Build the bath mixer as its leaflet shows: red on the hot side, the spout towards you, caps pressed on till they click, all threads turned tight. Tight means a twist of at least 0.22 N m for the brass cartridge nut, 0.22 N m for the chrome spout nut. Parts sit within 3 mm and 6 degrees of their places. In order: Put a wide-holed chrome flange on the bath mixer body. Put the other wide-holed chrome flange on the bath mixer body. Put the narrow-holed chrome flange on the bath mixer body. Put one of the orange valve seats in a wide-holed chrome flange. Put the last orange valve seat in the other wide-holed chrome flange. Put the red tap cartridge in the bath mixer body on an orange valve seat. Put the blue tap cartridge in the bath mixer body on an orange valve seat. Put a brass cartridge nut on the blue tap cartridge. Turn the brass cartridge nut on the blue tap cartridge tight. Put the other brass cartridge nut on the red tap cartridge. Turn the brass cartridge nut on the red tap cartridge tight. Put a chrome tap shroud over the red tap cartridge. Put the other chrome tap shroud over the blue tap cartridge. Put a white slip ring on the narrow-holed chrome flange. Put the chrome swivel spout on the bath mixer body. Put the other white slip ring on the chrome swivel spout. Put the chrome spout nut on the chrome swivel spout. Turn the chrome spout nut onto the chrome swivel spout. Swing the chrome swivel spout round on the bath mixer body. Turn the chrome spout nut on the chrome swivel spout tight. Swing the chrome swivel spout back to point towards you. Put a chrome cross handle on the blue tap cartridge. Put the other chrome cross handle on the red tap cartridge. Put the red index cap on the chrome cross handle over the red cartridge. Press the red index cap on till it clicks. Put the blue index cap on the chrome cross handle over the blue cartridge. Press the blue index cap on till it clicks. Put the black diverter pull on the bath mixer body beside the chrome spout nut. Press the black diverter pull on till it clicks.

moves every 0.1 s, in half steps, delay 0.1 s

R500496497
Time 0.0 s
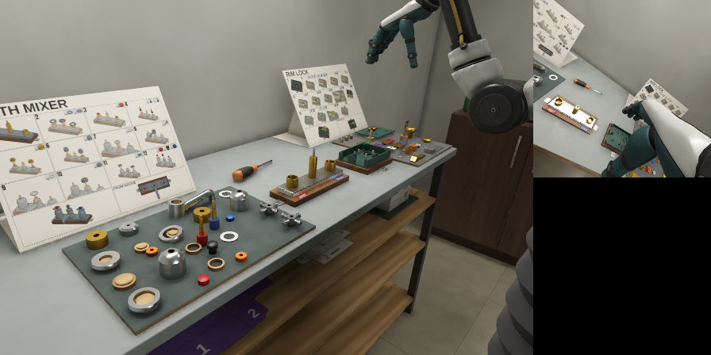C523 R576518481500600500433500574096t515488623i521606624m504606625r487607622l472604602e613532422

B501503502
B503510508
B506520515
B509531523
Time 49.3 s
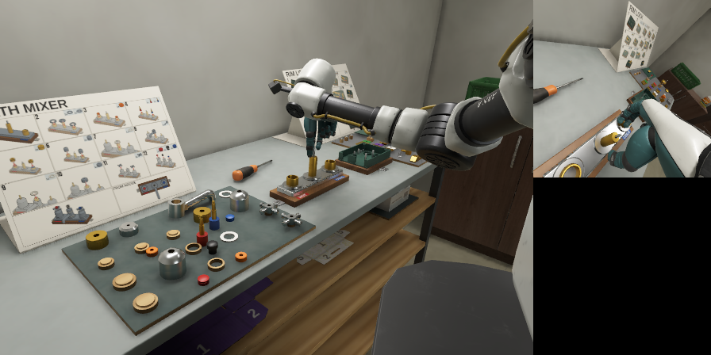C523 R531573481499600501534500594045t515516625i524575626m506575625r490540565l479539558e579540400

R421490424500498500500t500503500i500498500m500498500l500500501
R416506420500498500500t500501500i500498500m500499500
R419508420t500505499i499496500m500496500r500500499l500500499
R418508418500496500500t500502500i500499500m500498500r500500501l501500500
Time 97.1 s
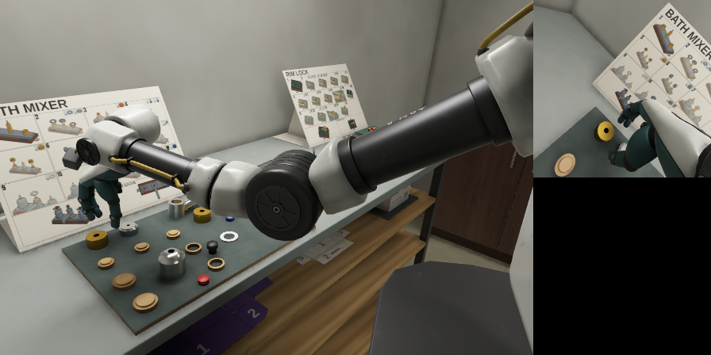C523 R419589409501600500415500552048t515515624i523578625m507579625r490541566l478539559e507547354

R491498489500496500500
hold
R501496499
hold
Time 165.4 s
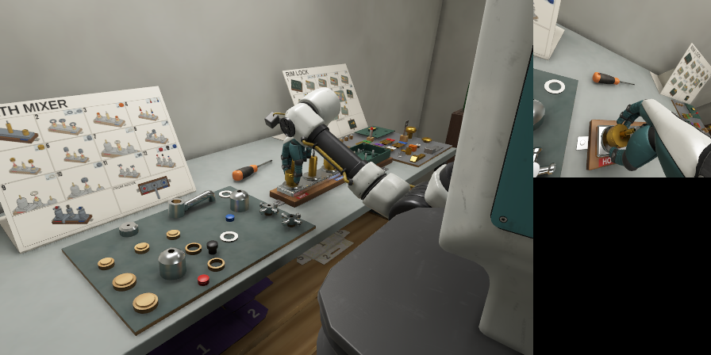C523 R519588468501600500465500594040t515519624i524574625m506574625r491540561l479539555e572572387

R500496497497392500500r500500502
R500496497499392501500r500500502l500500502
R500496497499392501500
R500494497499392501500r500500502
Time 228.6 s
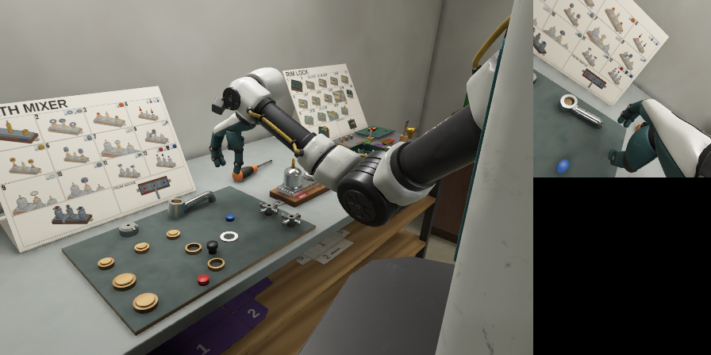C523 R475578453500600500431500572048t515515624i523578625m507578625r490541566l479539559e542558380

R415524452500490500500
R425522456500490500500
R438518463501492501500
R450514470501494501500
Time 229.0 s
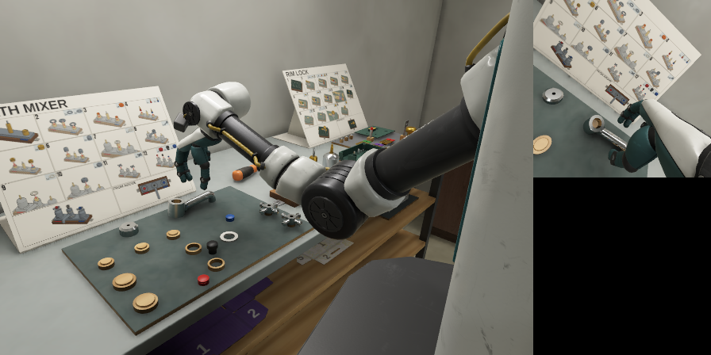C523 R457584443500600500425500567048t515515624i523578625m507578625r490541566l479539559e527558371

R466508477
R479504484500498500500
R489500492500498500500
hold
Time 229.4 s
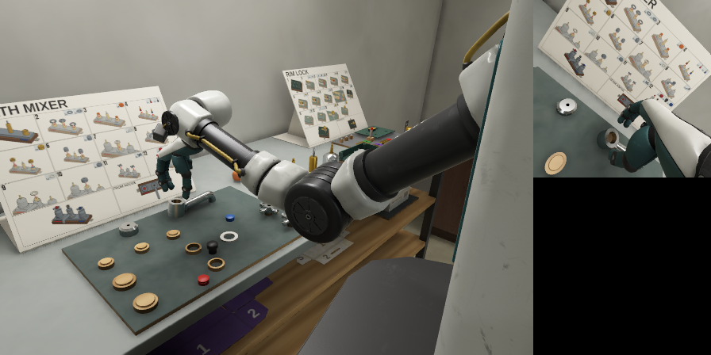C523 R449587439500600500423500564048t515515624i523578625m507578625r490541566l479539559e522557368

hold
R503496497
hold
hold
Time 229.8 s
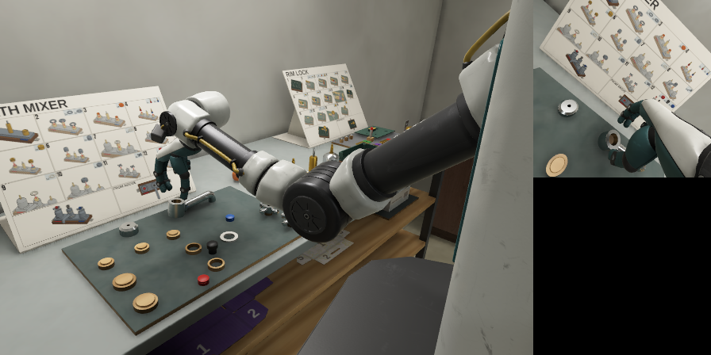C523 R449587439500600500423500564048t515515624i523578625m507578625r490541566l479539559e521556368

hold
hold
hold
R501496499
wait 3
R503504500494500506500
R506514503490500510500
R507524501489500511500
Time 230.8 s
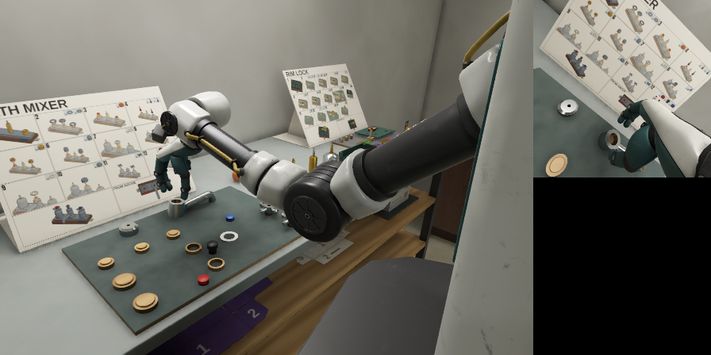C523 R449587439498600499423500564048t515515624i523578625m507578625r490541566l479539559e522556368

R504528499493500510500
R501528496
R500522494499500501500
R499510496
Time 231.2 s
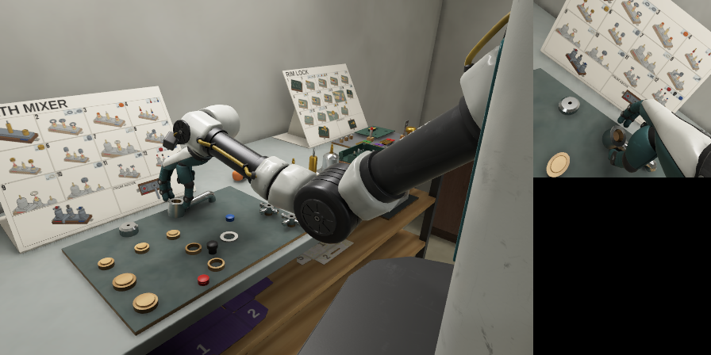C523 R449594439492599493423498564048t515515624i523578625m507578625r490541566l479539559e526558369

R500502497
hold
Rt500506500i500495500m500495500
hold
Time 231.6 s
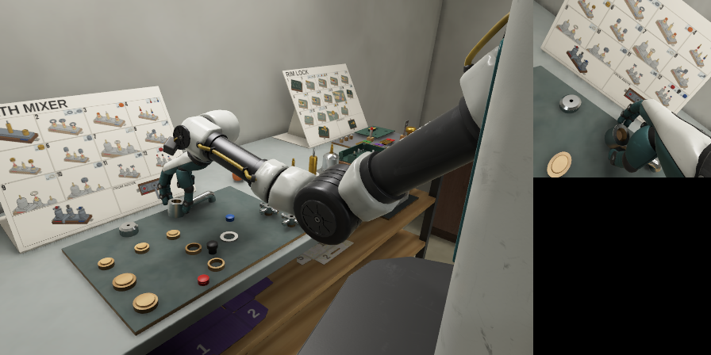C523 R449596439492599492423499564048t515515624i523578625m507578625r490541566l479539559e526558369

hold
Rt500504500i500495500m500496500
Rt500503500m500496500
Rt500503500i500496500m500496500
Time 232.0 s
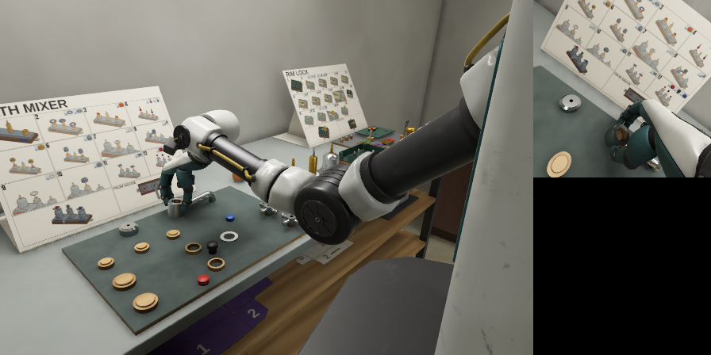C523 R449596439492599492423499564035t515521624i523572625m506572625r490541566l479539559e526558369

Rt500499500i501500500m500496500
Ri500501500m500495500
Rt500507499i500497499m500498499
Rt501520495i499490498m499493497r500500497l500500498
Rt501522495i499489498m499492497l501500497
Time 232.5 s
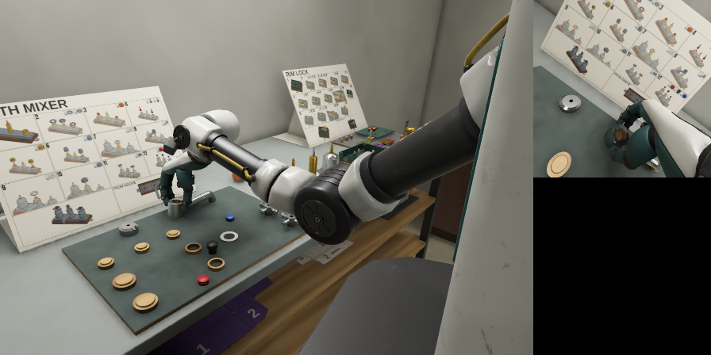C523 R449596439492599492423499564033t515521624i524571625m507568625r490541566l479539559e525558369

R499492496506500494500t502522494i499489497m499490496
R497484494511500489500t502523493i498487497m500489496r500500497l501501497
R497456494511500489500t502525492i498486496m500487495
R503428497508502491500t503527491i498485496m500486495r499500497l500500498
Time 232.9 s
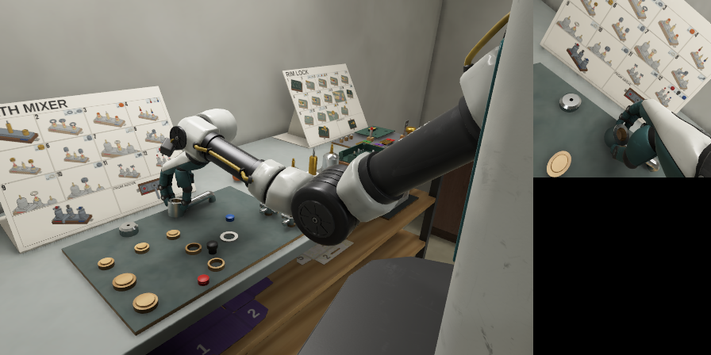C523 R449595439496600496423500564030t515524624i524569625m506568625r491541563l479540556e524558368

R525424508506514497500t504530490i498483495m500485494r499500497l500500498
R551440523503528497500t504532489i498482495m500484494l500500498
R568454534501536499500t504533488m499483493r500501497l500501498
R571460537500538500500t504534487l500501498
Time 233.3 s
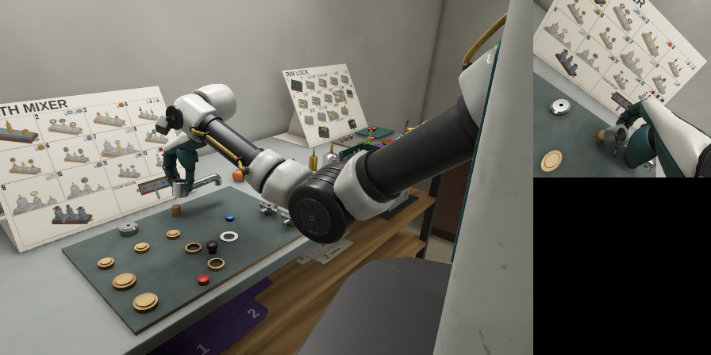C523 R454582441500600500430499571029t515524624i524569625m507568625r490540559l479540553e524557369

R572464535500538500500r500501498
R572462535500538500500r500501499l500501499
R574464534499540499500
R572462535500540497500
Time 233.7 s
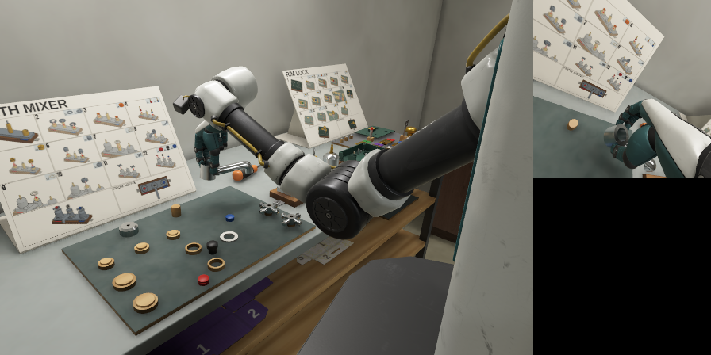C523 R469575450499600500452499588029t515524624i524569625m505567625r490542557l478541551e531558374

R572464535501538499500i497482494r500501499
R572464535501538499500
R574468537500538500500
R572470535500538500500
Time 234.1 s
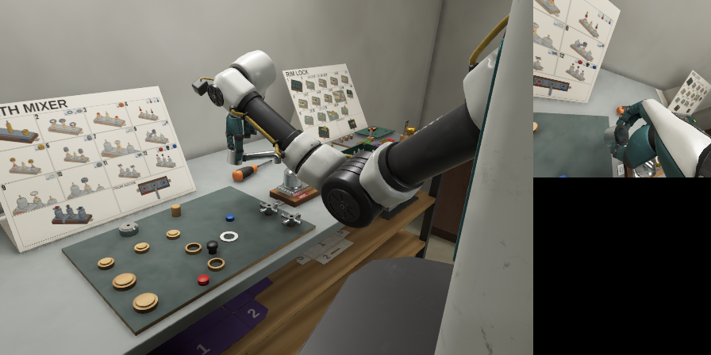C523 R485568458500600500480500598029t515524624i523569625m505567625r490543556l478542551e538556380

R572474535500538500500
R571476534500538497500
R572478535500540497500
R572478535500538500500
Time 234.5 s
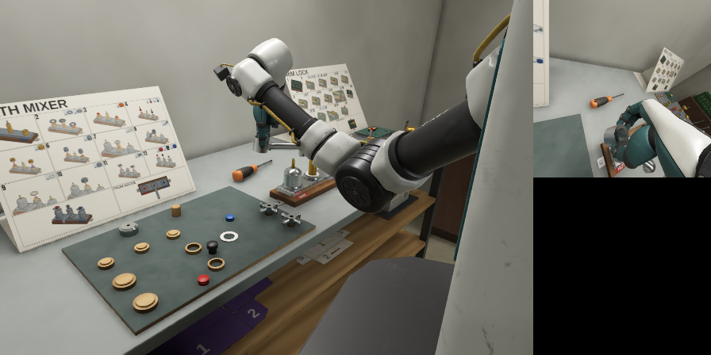C523 R500564466499600500508500600029t515524624i523569625m505567625r490543556l478542551e544553386

R575480535500538500500
R574480534501538499500
R571480534501538499500
R571480534500538500500
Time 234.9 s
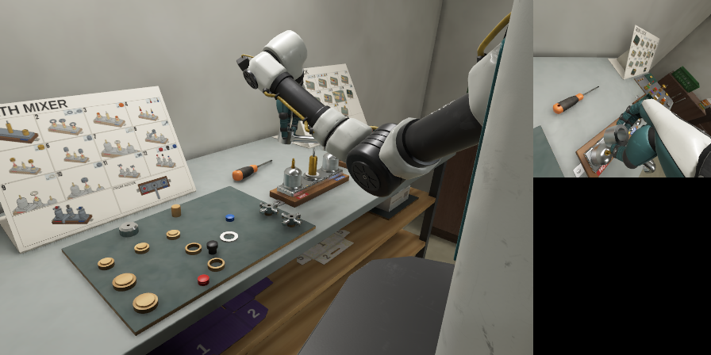C523 R516560474499600500535500593029t515524624i523569625m505567625r490543556l478542551e549548391

R562484528499536499500
R551488523500534497500
R540494517501524499500t502534487
R534500514500514500500
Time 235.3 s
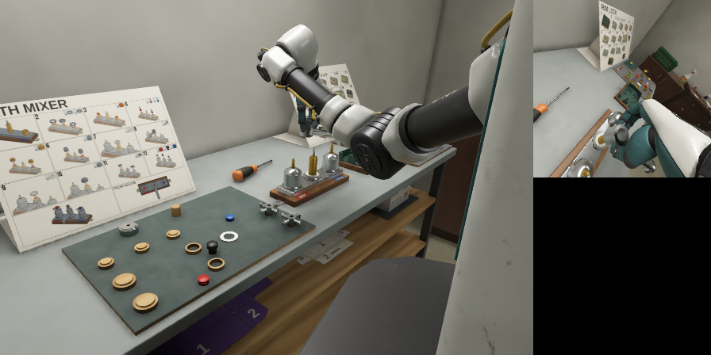C523 R529558481500600500559500581029t515524624i523569625m505567625r490543556l478542551e550542395

R521510507
R508514500
R501510496501500499500
hold
